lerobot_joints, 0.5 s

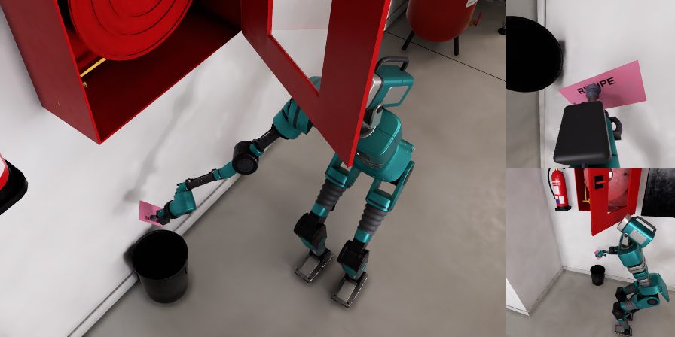R joints 61 21 54 27 136 16 122, 491 -568 540, 40 -65 -65, 38 -53 76, 0. Torso joints 358. Camera 1197 441 2354, -49 -37 -79, -61 79 1
{"j1.pos": 61.5, "j2.pos": 21.4, "j3.pos": 53.9, "j4.pos": 26.9, "j5.pos": 135.5, "j6.pos": 16.4, "j7.pos": 121.6, "grip.pos": 0, "t1.pos": 357.5}

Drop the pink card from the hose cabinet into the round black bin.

{"j1.pos": 62.4, "j2.pos": 19.6, "j3.pos": 58.5, "j4.pos": 29.6, "j5.pos": 136.6, "j6.pos": 15.7, "j7.pos": 116.0, "grip.pos": 0, "t1.pos": 327.5}
